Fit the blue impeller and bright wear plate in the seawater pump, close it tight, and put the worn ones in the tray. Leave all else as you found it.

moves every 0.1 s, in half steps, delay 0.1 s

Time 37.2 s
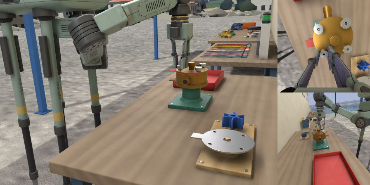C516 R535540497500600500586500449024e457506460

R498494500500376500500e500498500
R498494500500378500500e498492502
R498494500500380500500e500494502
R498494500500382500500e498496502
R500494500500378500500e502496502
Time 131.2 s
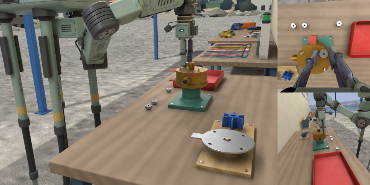C516 R543540512500600500556500583033e468497466

R500500500500620500500e498496502
R500500500500620500500e500502498
R500500500500622500500e498498500
R500500500500622500500e498500500
R500500500500620500500e500506498
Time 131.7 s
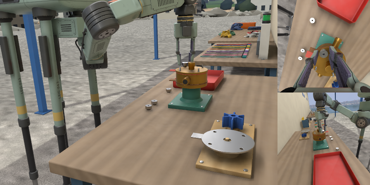C516 R543540512500600500599500485033e468497466

R500500500500620498500e500504498
R500500500500622500500e498498500
R500500500500620500500e502502498
R500500500500622500500e502504498
R500502500500622500500e498500500
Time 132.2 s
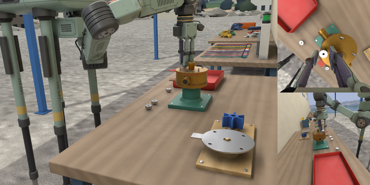C516 R543540512500600500531500405033e468497465

R500500500500622500500e500502500
R500500500500620500500e502504498
R500500500500620500500e498494502
R500500500500622500500e498496502
R500500500500622500500e500498502
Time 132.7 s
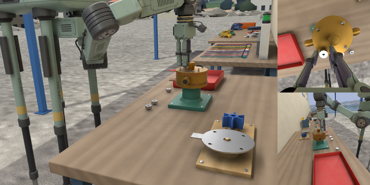C516 R543540512500600500429500430033e468497465

R500500500500620500500e500496502
R500500500500622500500e500500500
R500500500500614500500e495490503
R500502500500572500500
R500500500500526500500
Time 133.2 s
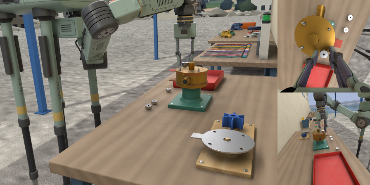C516 R543540512500600500405500531033e467496466

hold
R500500500500500500500
R500500500
R500500500500498500487
R500500500500490500500
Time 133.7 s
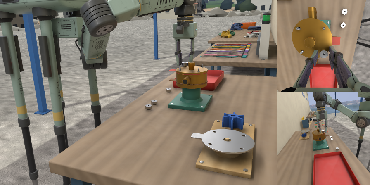C516 R543540512500600500409500542031e467495466

R500500500500472500500
R500500500500434500500
R500500500500400500500e525550483
R500500500500382500496
R500500500500380500500e518536490
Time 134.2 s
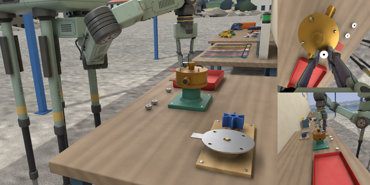C516 R543540512500600500401500487024e469501464

R500500500500382500500e508514497
R500500500500380500500e500500500
R498500500500380500500e500500500
R498500500500378500500e502506498
R498500500500378500500e500500500
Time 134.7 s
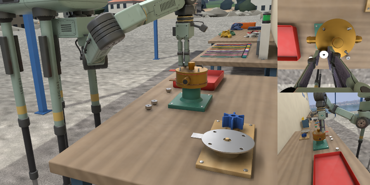C516 R543540512500600500466500406024e472506463

R500500500500378500500e500500500
R500500498500378500500e500496502
R500500498500376500500e500496502
R500500498500378500500e500500500
R500500498500380500500e500500500
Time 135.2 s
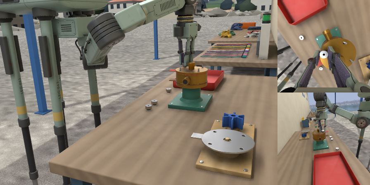C516 R543540513500600500570500428024e472506463

R500500498500376500500e500500500
R500500498500378500500e502502500
R500500498500382500500e498494502
R500498498500378500500e500500500
R500498498500376500500e502504498
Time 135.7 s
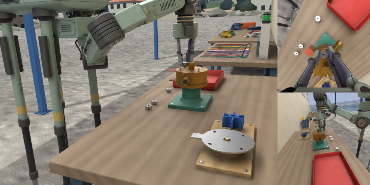C516 R543540512500600500595500530024e472506463

R502498498500378500500e496496499
R502498500500378498500e500500500
R502498500500382498500e500500500
R502498500500376500500
R502498500500384500500e504506499
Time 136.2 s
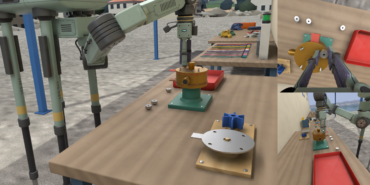C516 R543540512500600500515500599024e472506463

R502498500500428498500e494492501
R500500500500474498500
hold
hold
R502498500500512500510
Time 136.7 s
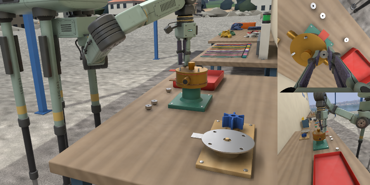C516 R543540512500600500472500596024e472507463

R502498500500528500500
R500500500500566500500
R498502500500600500500e474452514
R498500500500616500500
R500498500500618500500e486472510
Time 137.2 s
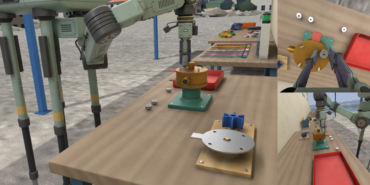C516 R543540512500600500527500596034e469500464

R500500500500622500500e500500500
R500500500500622500500e500504498
R500500500500622498500e498498500
R500498500500622498500e500504498
R500500502502624500500e502506498
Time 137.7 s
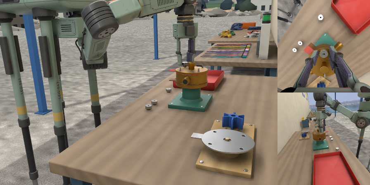C516 R543540512500600500600500508034e468497465

R500502500502624500500e502498502
R500500500500622500500e500500500
R500500500500622500500e502504498
R500500500500622500500e500500500
R500500500500620500500e500500500
